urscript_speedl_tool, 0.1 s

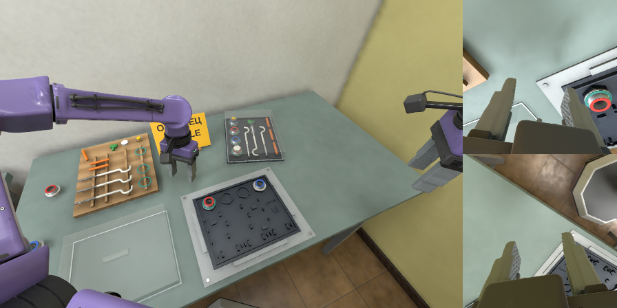R 377 323 237, 0 100 0, -41 0 -91, 50. L -151 505 369, -6 98 -18, 95 0 -32, 54. Base. Camera 1433, 0 74 67, 100 0 0

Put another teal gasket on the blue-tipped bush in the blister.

speedl(in_tool([0.000, 0.000, 0.000, 0.00, 0.00, 0.00]), a=5) # right
rq_move(120) # right
speedl(in_tool([0.095, -0.246, -0.007, 0.06, 0.18, -0.12]), a=5) # left
rq_move(108) # left
set_base([0.000, 0.000, 0.00])
